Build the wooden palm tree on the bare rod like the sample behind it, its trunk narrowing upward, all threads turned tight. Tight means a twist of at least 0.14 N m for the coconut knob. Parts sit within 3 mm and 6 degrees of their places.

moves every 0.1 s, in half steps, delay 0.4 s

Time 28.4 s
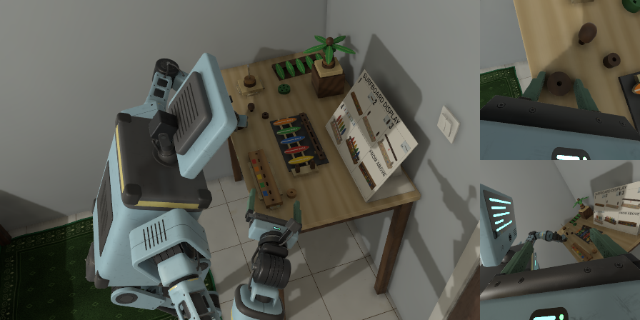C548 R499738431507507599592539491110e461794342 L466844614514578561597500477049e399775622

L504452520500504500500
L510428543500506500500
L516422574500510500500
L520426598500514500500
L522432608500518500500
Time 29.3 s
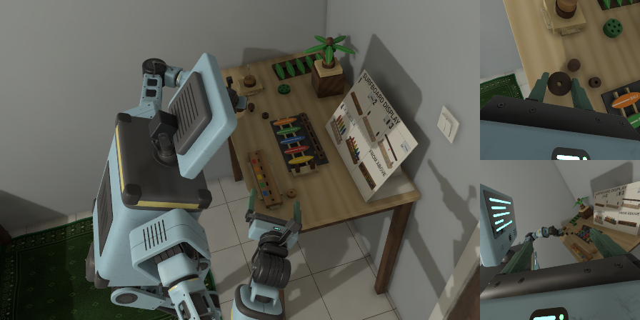C548 R499738431507507599592539491110e461794342 L469828629518578560595500470043e387773621

L528458609502516500500
L528468599502512500500
L527484582502508500500
Re500502500 L526502562502506500500e537486501
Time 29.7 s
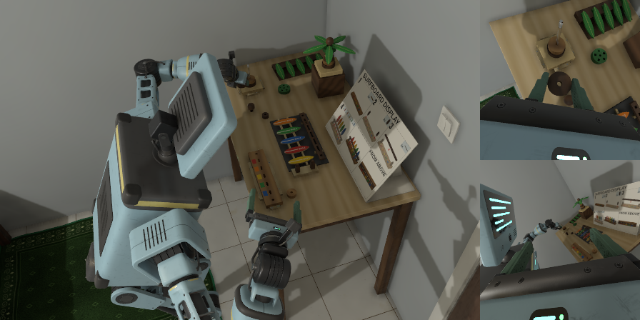C548 R499738431507507599592539491110e461794342 L473815653526578557591500458043e382772620

L519510539
L511504516
L502504502
hold
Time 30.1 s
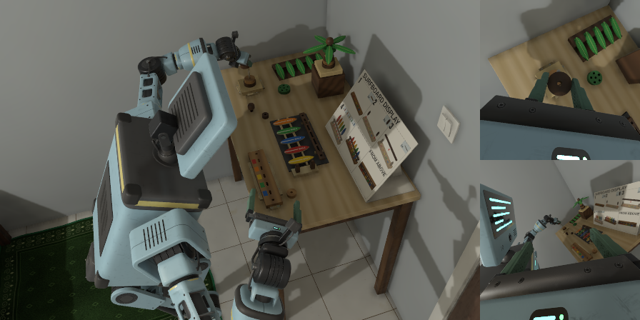C548 R499738431507507599592539491110e461794342 L478808674532578554586500450043e388771621

hold
L500506498
L500510498
L500510500
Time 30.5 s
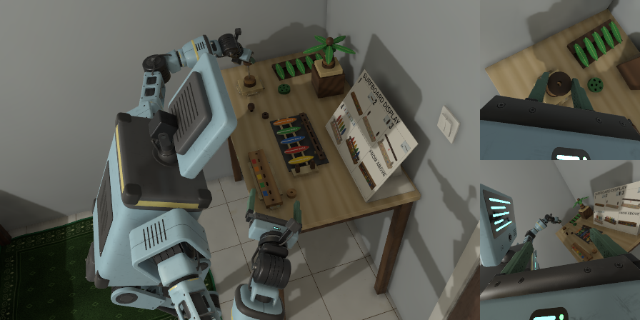C548 R499738431507507599592539491110e461794342 L481809680532578554586500448043e391769621

L500510500
L500512500
L500516500
L500532500
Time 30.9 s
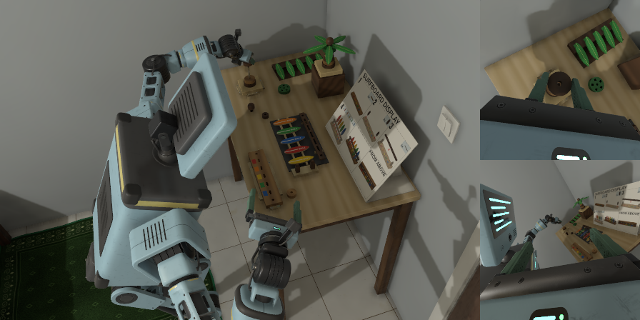C548 R499738431507507599592539491110e461794342 L481811679532578554586500448043e391769621

L500552500
L500566500
L500568500
L500558500
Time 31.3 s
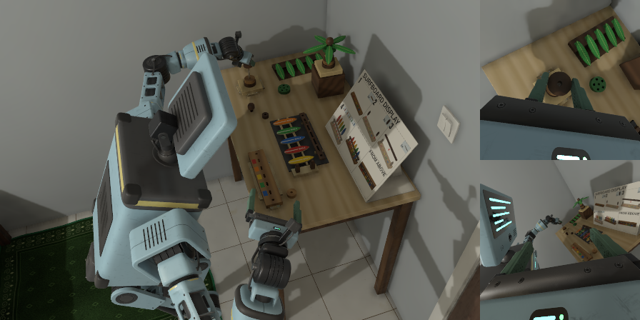C548 R499738431507507599592539491110e461794342 L481814679532578554586500449043e391770621

L500542500
L500522500
hold
hold
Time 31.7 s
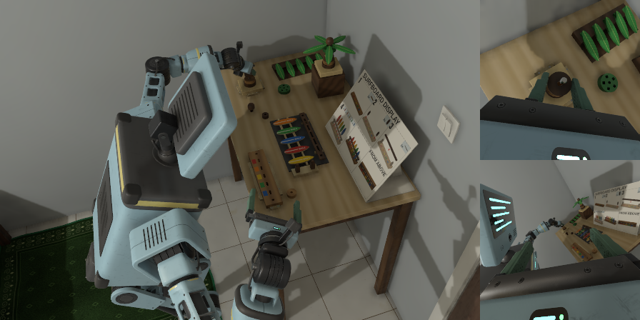C548 R499738431507507599592539491110e461794342 L480827679532578554586500449043e392772622

L500502500500500500518
hold
hold
hold
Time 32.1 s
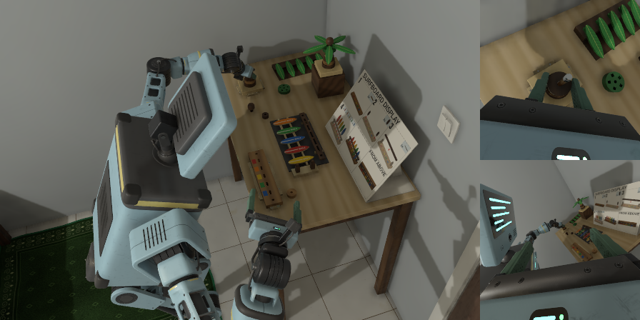C548 R499738431507507599592539491110e461794342 L481831679532578554586500448043e393772622

L494488487
L480470467
L477462441500502500500
L486468413500506500500
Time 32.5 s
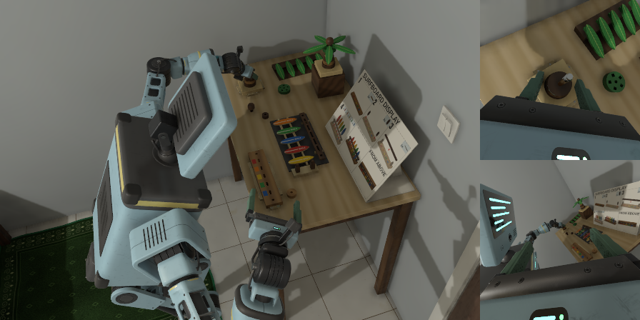C548 R499738431507507599592539491110e461794342 L480832679532578554586500448061e393772622

L503480392500512500500
L513490380500516500500
L520498374500520500500
L523502372500522502500
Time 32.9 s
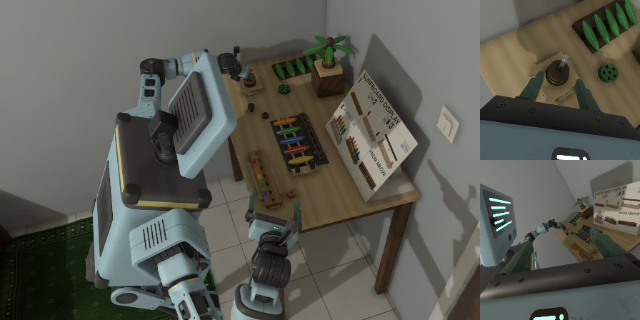C548 R499738431507507599592539491110e461794343 L477826670533577554585500447061e387773621

L525502371500522502500
L527502371498524500500
L527504371498524500500
L529504371500526500500e552490505
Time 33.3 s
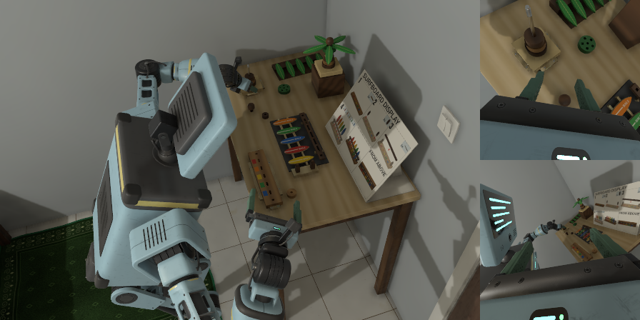C548 R499738431507507599592539491110e461794342 L481824645540577550578500437061e382773620

L529506371500526500500e562484503
L530506373500526498500e569484500
L528508373500526500500e579486496
L528506373500528500500e587488488
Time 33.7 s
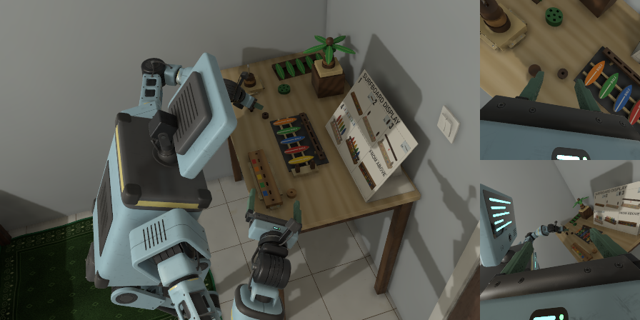C548 R499738431507507599592539491110e461794343 L487824617547577542566501425061e388773621

L529504371500528500500e598490480
L529508371500526500500e605492473
L530508373500526498500e605492464
L530508373500526498500e607494454
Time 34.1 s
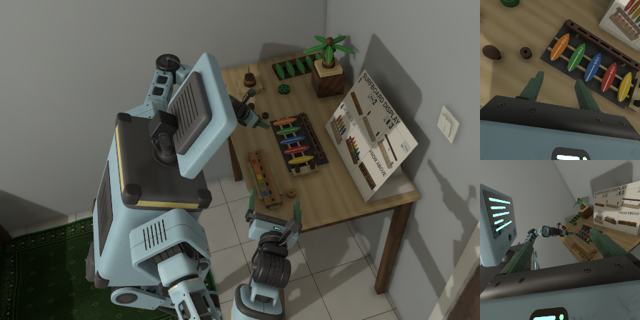C548 R499738431507507599592539491110e461794343 L494825590555577532550501413061e403770621

L530510373500524500500e608498446
L530510373500522500500e607506432
L530512375500522498500e597508429
L530518375500520498500e593512420
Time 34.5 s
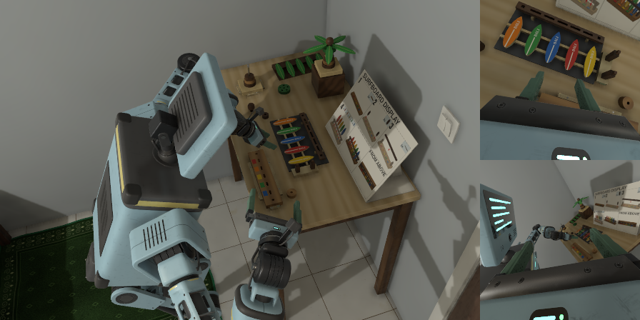C548 R499738431507507599592539491110e461794342 L501827563561576521532500405061e425767616

L527520383500518500500e581516420
L526522398500516500500e565520423
L524526422500510500500e548520438
L523532449e532522455
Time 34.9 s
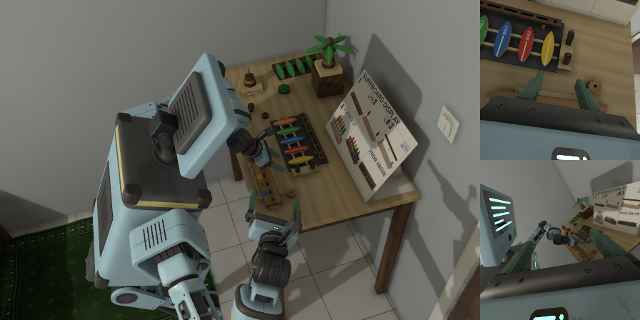C548 R499738431507507599592539491110e461794342 L508829536564576511516501401061e448768603

L515528473e518518474
L506514491
hold
hold
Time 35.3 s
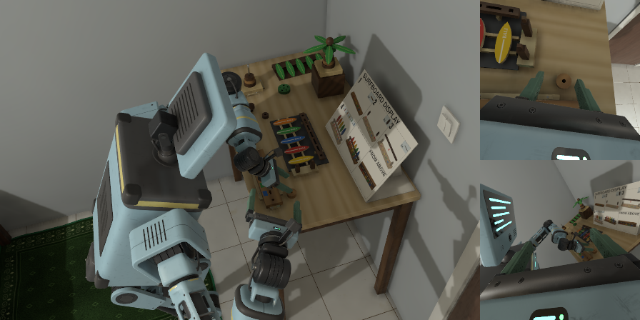C548 R499738431507507599592539491110e461794342 L514835516565576505507501400061e464772587

hold
L504516501500502500500
L506532501
L507536503
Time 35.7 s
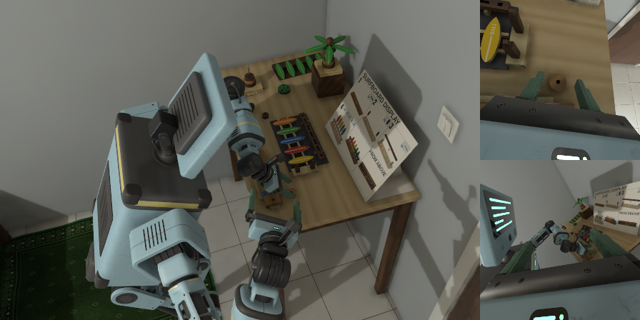C548 R499738431507507599592539491110e461794342 L516838514565576505507501400061e466774584

L508526501
L506514499
hold
hold
hold
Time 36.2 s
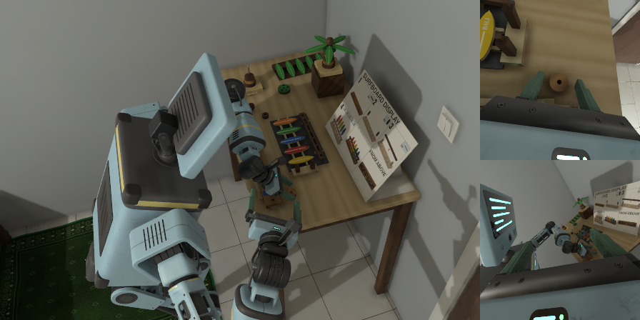C548 R499738431507507599592539491110e461794342 L517843514565576505506501400061e466778583

L500500502500500500460
L500500500500500500460
L500500500500500500460
L500500500500500500460
L500500500500500500464
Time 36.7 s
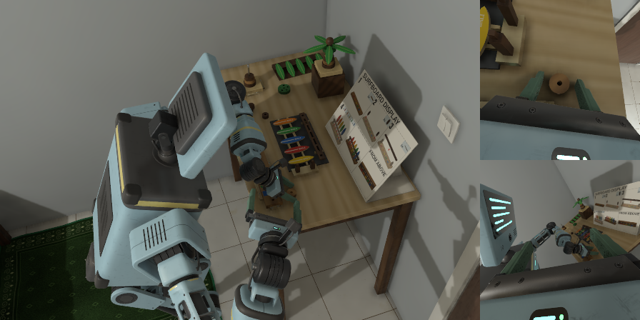C548 R499738431507507599592539491110e461794342 L517844514565576505506501400061e466779583

hold
L498486511500498500500e497484507
L493460530498494500500e486468525
L485446560498490500500e468462549
L474448592500484500500e448466571
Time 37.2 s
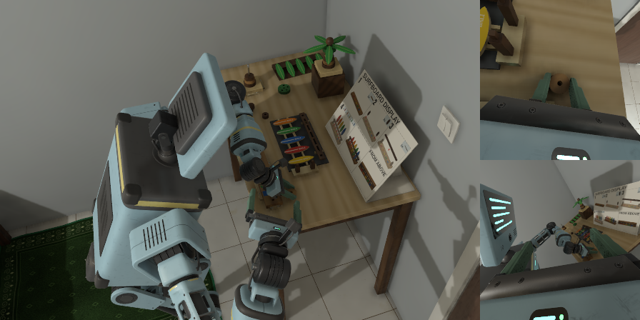C548 R499738431507507599592539491110e461794342 L517844514565576505506501400035e466779583

L468456612500480500500e433472577
L465464620500476500500e423478577
L463470621500474500500e416480574
L462472623500472500500e409484570
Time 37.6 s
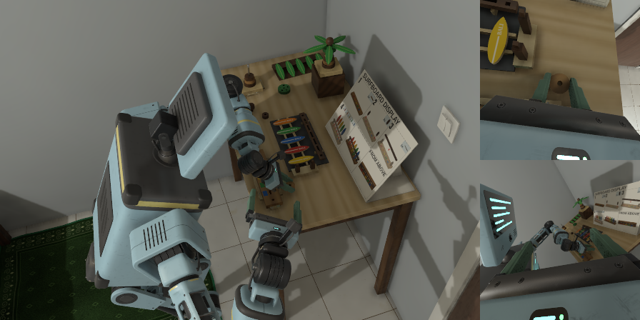C548 R499738431507507599592539491110e461794342 L516838520565576507510500401035e463774589

L462472623500472500500e403488560
L462472623500470500500e398494555
L462474623500468500500e400496545
L462480623500468502500e403502536
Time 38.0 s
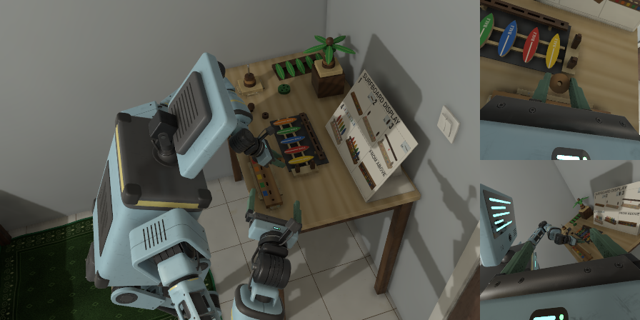C548 R499738431507507599592539491110e461794343 L508829545563576517526500404035e446768605

L464474623502468502500e404504530
L464476625502468500500e408506521
L464478625500468500500e411508514
L466478624500468500500e419510511
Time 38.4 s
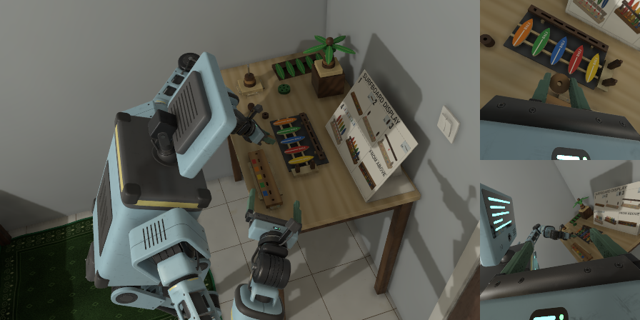C548 R499738431507507599592539491110e461794343 L498824571558576530547499412035e424767617

L468478626500466500500
L470480627500468500500
L474480627500470500500
L476480626500470500500
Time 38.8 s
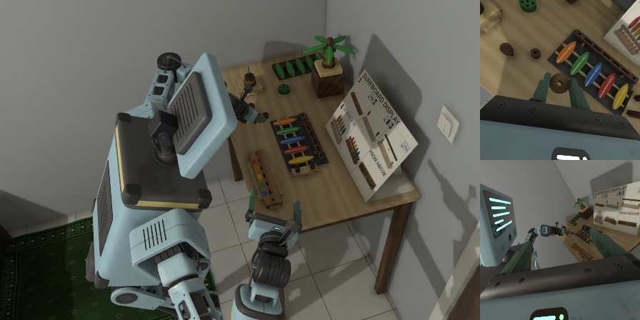C548 R499738431507507599592539491110e461794343 L490819597549576543566500425035e403768621

L480480626502470500500
L485480627502472500500
L491482626502474500500
L496484625500476500500
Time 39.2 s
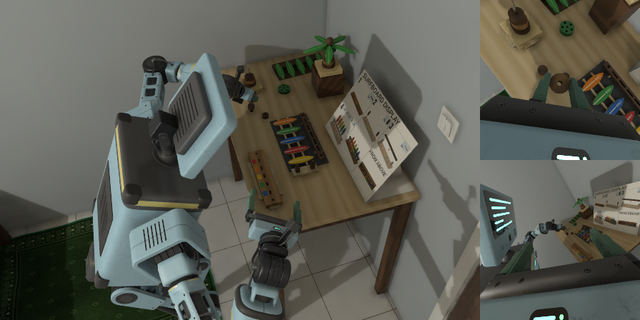C548 R499738431507507599592539491110e461794343 L483814624537576553582500443035e390771621

L503488617500480500500
Re500502500 L509492604502484500500e533486500
L512500585502490500500
L514504567
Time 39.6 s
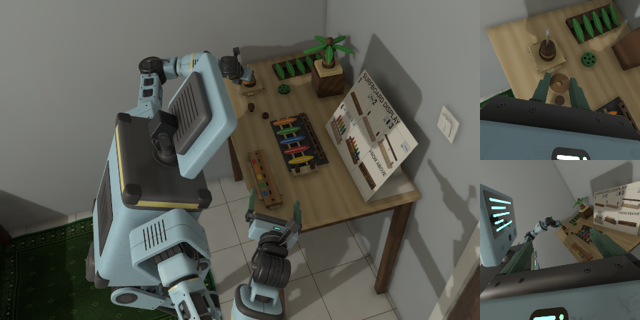C548 R499738431507507599592539491110e461794343 L478810652525576560592500461035e388771621

L512510541502500500500
L507504517
hold
hold
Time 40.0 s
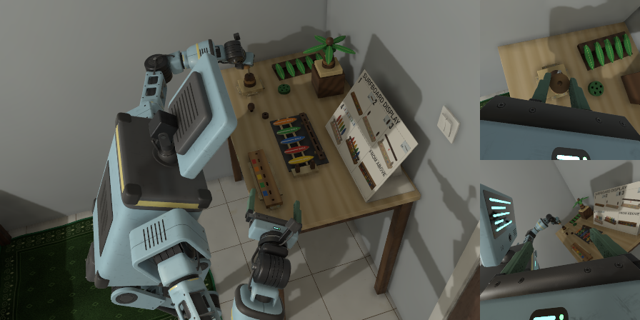C548 R499738431507507599592539491110e461794343 L479809674518576562596500473035e394769622

hold
L502504498
L502506498
L502508498
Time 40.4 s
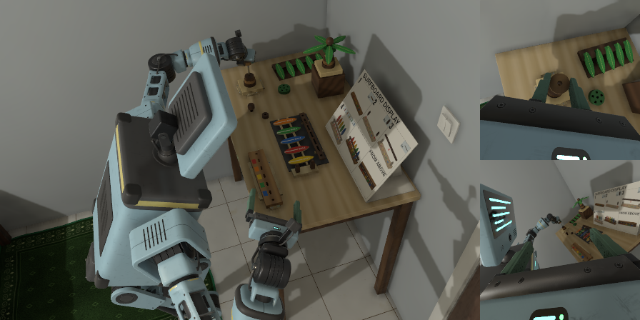C548 R499738431507507599592539491110e461794343 L480810680518576563596500473035e397768622

L502510500
L500512500
L500510500
L500506500
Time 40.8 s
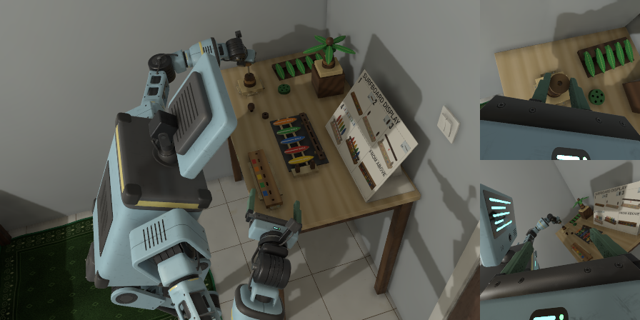C548 R499738431507507599592539491110e461794343 L480811680518576563596500473035e397769622

hold
hold
hold
L500520500
